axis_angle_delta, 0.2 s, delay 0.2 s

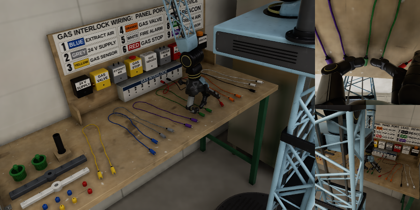R 437 -34 29, -9 -7 -99, 4 -100 7, 13, tips 0 -19 158, 30 125 157, 0 17 160, -30 125 157. Base. Camera -261 834 757, 65 -55 -53, -69 -72 -9

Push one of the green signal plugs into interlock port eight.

position: 0.1 0.0 -2.3; rotation: -0.18 -0.96 -0.21 0.1; gripper: 1.3; thumb: 0.0 0.0 0.0; index: 0.0 0.0 0.0; middle: 0.0 0.1 0.0; ring: 0.0 0.0 0.0
base: 0.0 0.0 0.0
